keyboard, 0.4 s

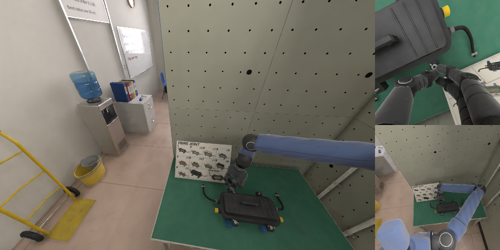R 280 777 445, -6 100 3, -81 -7 58, 0, tips 0 -8 176, 15 6 177, -15 5 176. Base. Camera 928, 0 57 82, 100 0 0

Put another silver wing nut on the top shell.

> a1 f2
